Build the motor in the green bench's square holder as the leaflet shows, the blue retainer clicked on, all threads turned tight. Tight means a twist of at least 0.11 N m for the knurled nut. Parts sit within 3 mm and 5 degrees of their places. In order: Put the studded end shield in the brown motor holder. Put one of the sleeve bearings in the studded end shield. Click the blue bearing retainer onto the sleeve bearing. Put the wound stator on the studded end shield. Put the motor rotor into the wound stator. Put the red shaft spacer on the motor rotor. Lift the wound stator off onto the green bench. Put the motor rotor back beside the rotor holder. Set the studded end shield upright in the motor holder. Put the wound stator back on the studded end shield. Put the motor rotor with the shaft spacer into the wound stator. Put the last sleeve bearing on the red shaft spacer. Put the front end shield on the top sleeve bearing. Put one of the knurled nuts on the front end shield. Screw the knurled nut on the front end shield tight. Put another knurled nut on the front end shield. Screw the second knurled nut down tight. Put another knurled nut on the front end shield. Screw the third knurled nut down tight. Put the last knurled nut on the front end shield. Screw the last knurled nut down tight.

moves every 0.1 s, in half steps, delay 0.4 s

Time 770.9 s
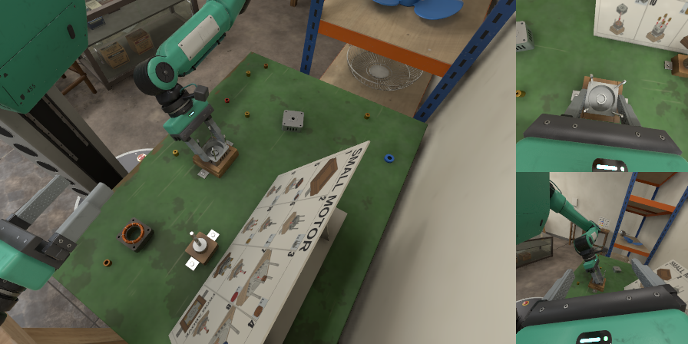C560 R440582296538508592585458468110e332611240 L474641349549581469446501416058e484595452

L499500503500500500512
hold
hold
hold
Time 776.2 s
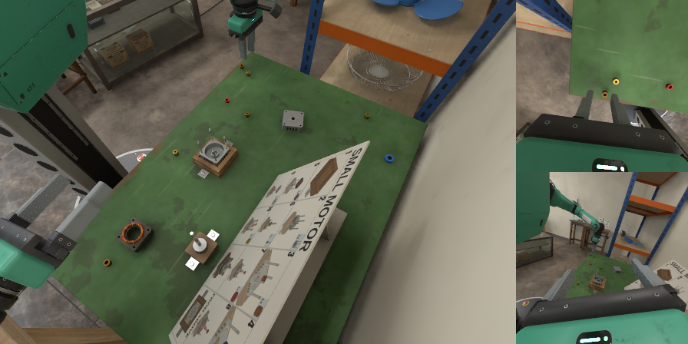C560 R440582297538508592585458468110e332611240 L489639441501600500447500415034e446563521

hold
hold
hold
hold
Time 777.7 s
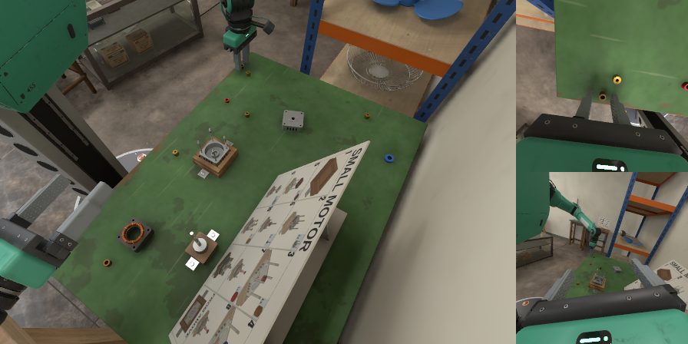C560 R440582297538508592585458468110e332611240 L488650441501600500446500416034e446567521

hold
hold
hold
L497478492
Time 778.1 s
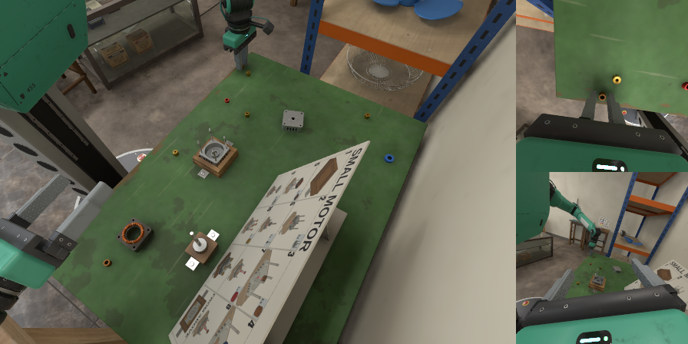C560 R440582297538508592585458468110e332611240 L488650441501600500446500416012e446567521

L497458478
L491452450
L488458422e557506462
L485462401
L485464395
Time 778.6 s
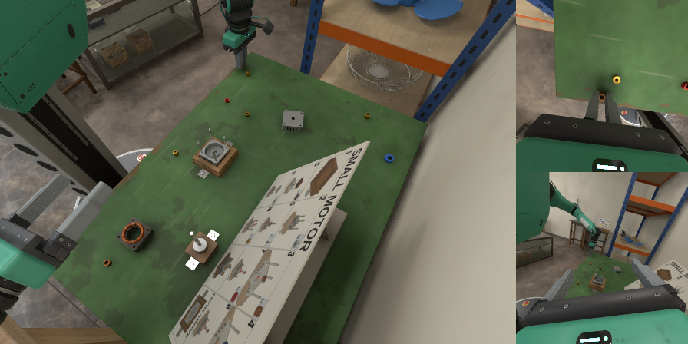C560 R440582297538508592585458468110e332611240 L487647440501600500446500416012e447566520

L482468392
L482468392
L482468392
L482470392e572512406
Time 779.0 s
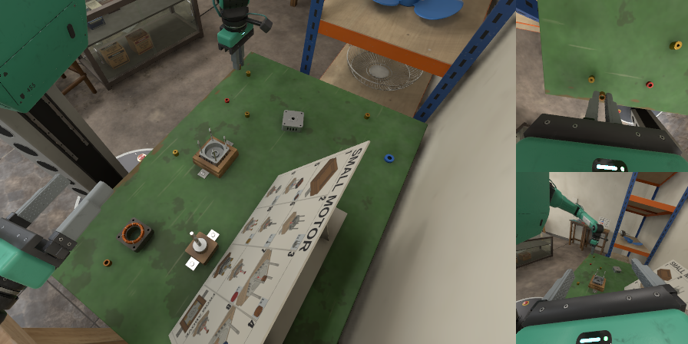C560 R440582297538508592585458468110e332611240 L485638423501600500446500416012e460569510

L482470392e568506396
L484468391
L485468393
L483468394
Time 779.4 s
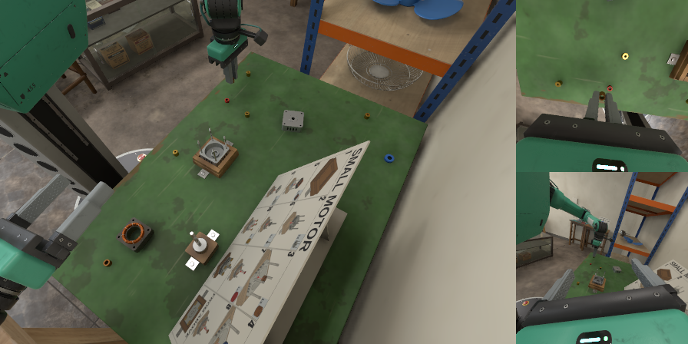C560 R440582297538508592585458468110e332611240 L481632401501600500446500416012e476573491

L483470394
L482472392
L483480394
L484494402
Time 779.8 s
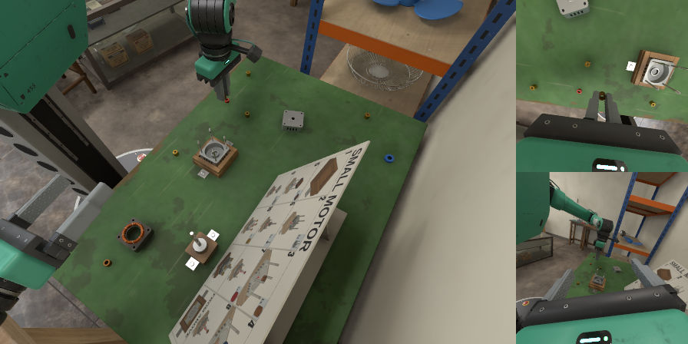C560 R440582296538508592585458468110e332611240 L477625375501600500446501416012e487574468

L490526438
L496554476
L498566501
L499562504
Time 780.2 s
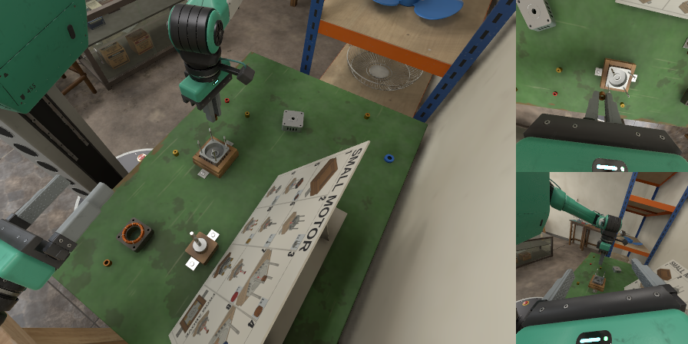C560 R440582296538508592585458468110e332611240 L474621355501600500446501416012e492574444

L498554505
L499540503e495516504
L499522503e498506501
hold
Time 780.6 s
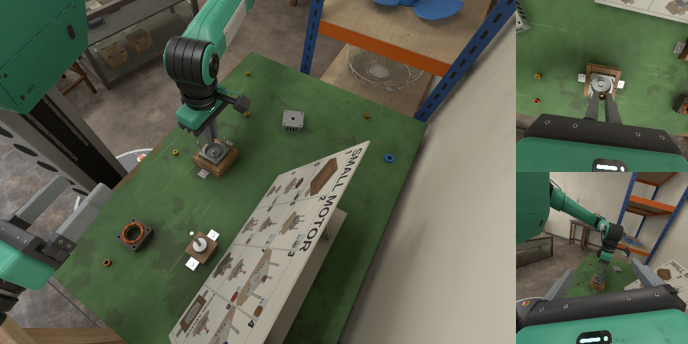C560 R440582297538508592585458468110e332611240 L473632350501600500446500416012e490581441

L499500503
hold
hold
hold
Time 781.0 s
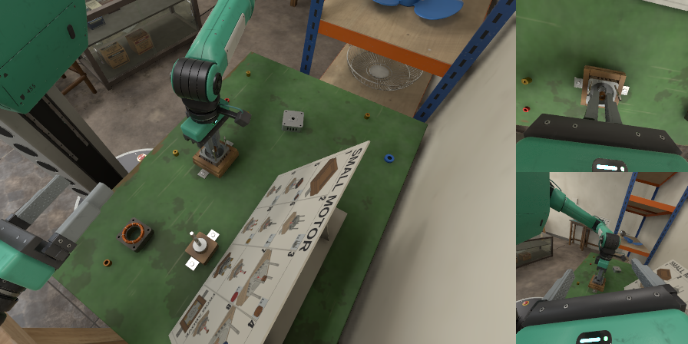C560 R440582296538508592585458468110e332611240 L473639350501600500446500416012e490583442

hold
L499498504
hold
L499498503
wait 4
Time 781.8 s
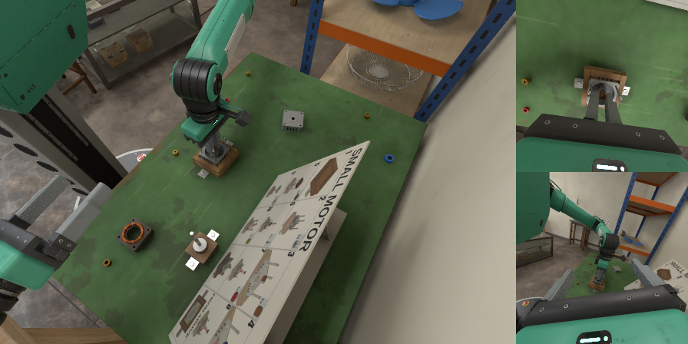C560 R440582296538508592585458468110e332611240 L473639350501600500446500416012e490583442

hold
L499500503
L499506503
L497510503
L497510503
L499508503
L499510503
L498510501
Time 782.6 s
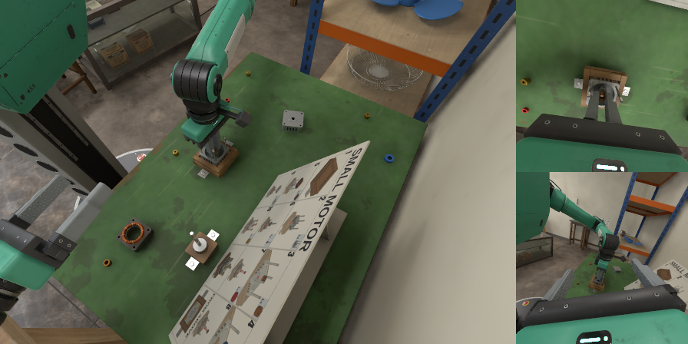C560 R440582296538508592585458468110e332611240 L473641350501600500446500416012e490583442

L498510501
L499506503
L499502503
hold
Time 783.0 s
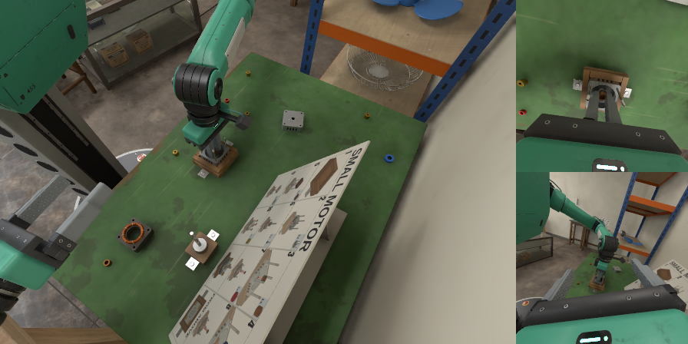C560 R440582296538508592585458468110e332611240 L473643350501600500446500416012e489584442

hold
L499498503500500500510
L499498503500500500507
hold
hold
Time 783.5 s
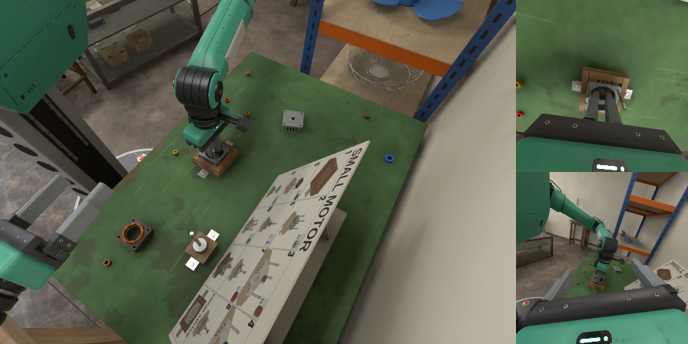C560 R440582296538508592585458468110e332611240 L473644350501600500446500416012e489585442

hold
hold
L498476501
L498450501
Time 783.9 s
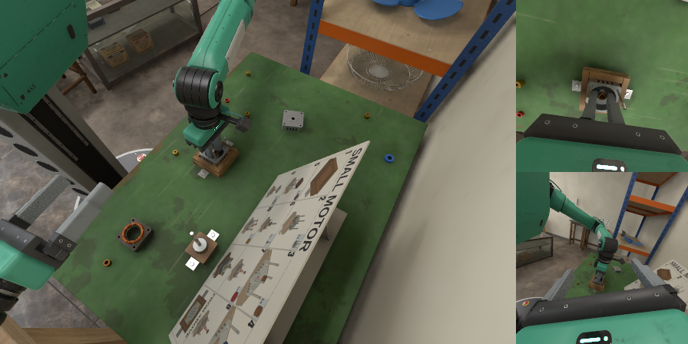C560 R440582296538508592585458468110e332611240 L473644350501600500446500416019e489585442

L498430501
L499422503
L499418504
L502422512499502498500
L514440540495504491500
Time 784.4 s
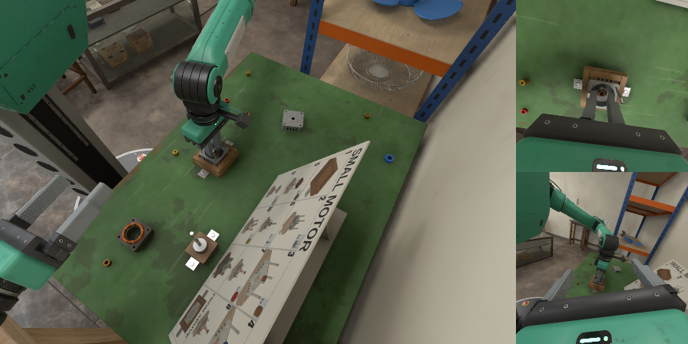C560 R440582296538508592585458468110e332611240 L473637350501600500446500416019e490581442

L524460572489506487500
L533480597486508484500
L535488604486510484500
L535492604488510483500e458484632
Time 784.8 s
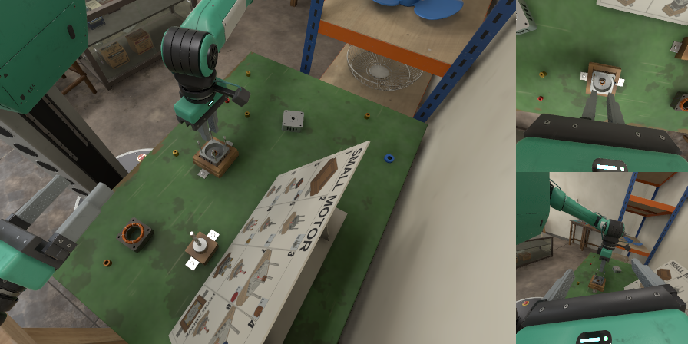C560 R440582296538508592585458468110e332611240 L474620353504600498445501416019e492573445

L537494602488508483500e447482630
L534494600487508481500e434484630
L535494602487510481500
L535494602485510482500
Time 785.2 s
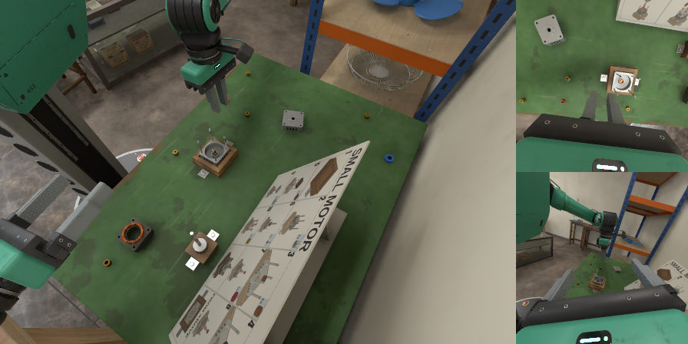C560 R440582297538508592585458468110e332611240 L481617370513598489440499420019e486570472

L535494604486508484500
L535494602488508483500
L533494598488508483500
L531494591489508485500
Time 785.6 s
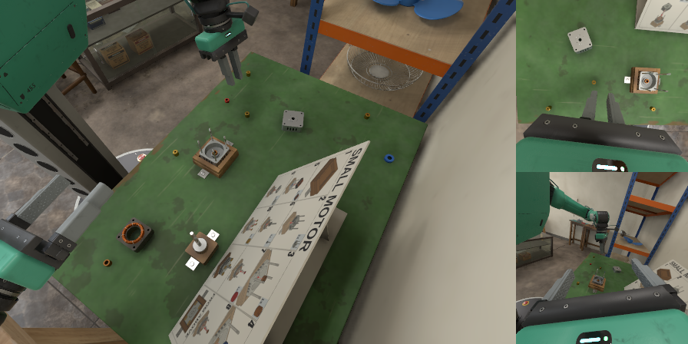C560 R440582297538508592585458468110e332611240 L490616394526594477434499425019e470567500

L525496580492506488500
L518500559
L511504539
L506504519
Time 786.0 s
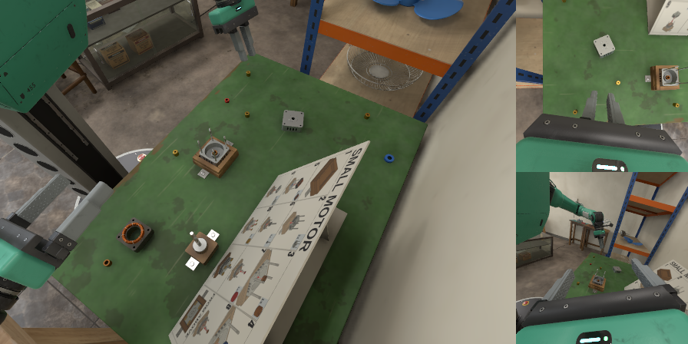C560 R440582297538508592585458468110e332611240 L497615412534588468430500428019e448562520

L501502508500500500500
hold
hold
L497498499
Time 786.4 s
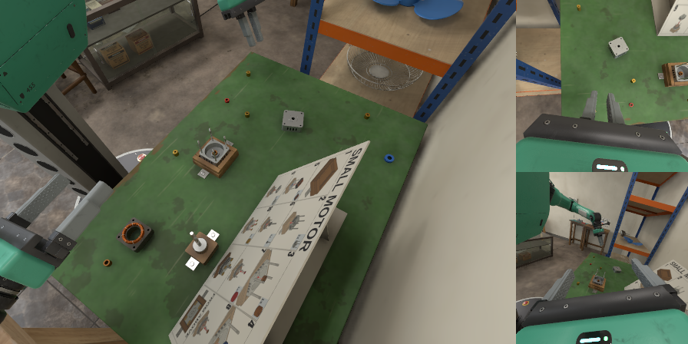C560 R440582297538508592585458468110e332611240 L501616423536586465429501430019e439559526

hold
L497498497
L497498497
hold
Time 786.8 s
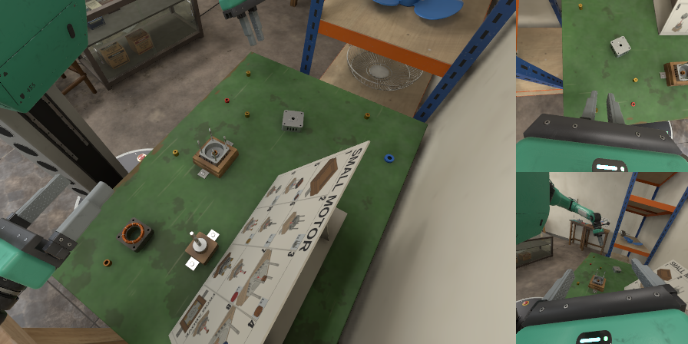C560 R440582297538508592585458468110e332611240 L501616423536586465429501430019e439559526

hold
hold
B501501496
B505504483
